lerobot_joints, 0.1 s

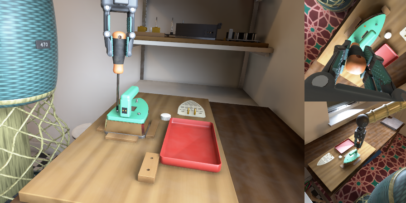R joints 135 41 57 128 -64 -71 -51, 548 -112 239, 0 0 -100, 83 55 0, 31. Torso joints 548. Camera 798 -593 280, -29 90 -31, 94 32 5
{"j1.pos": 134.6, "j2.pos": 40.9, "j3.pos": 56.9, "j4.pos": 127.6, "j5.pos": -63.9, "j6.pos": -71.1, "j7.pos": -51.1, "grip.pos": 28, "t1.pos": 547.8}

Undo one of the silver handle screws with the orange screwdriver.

{"j1.pos": 131.3, "j2.pos": 42.4, "j3.pos": 60.4, "j4.pos": 127.7, "j5.pos": -65.5, "j6.pos": -73.1, "j7.pos": -76.4, "grip.pos": 23, "t1.pos": 548.1}
